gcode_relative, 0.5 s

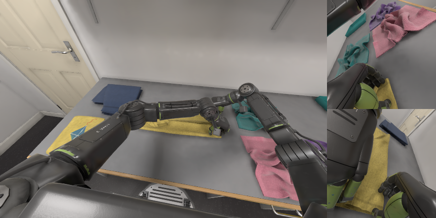R 563 -218 819, 1 1 -100, 18 98 1, 37, tips 15 21 124, 21 73 125, 4 73 125, -13 73 122, -28 75 109. L 428 -224 819, 0 -1 -100, -18 98 -1, 37, tips 15 -21 124, 21 -73 125, 4 -73 125, -13 -74 121, -28 -75 109. Base. Head 9 49. Camera 101 9 1346, 65 10 -75, 15 -99 0

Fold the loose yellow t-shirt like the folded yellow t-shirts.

T1 G91 G1 X-0.7 Y1.3 Z-3.0 A0.0 B0.0 C0.0 S32.3
T1 M100 (thumb) 0.2 4.8 0.0
T1 M100 (index) 0.0 -4.4 0.1
T1 M100 (middle) 0.0 -4.1 0.0
T1 M100 (ring) 0.0 -6.1 0.0
T1 M100 (little) -0.1 -5.9 0.0
T2 G91 G1 X-0.9 Y1.8 Z-2.7 A0.0 B0.0 C0.0 S31.7
T2 M100 (thumb) -0.1 -5.3 0.0
T2 M100 (index) 0.0 3.9 0.0
T2 M100 (middle) 0.0 4.9 -0.1
T2 M100 (ring) 1.0 5.1 0.0
T2 M100 (little) -0.1 6.2 0.0
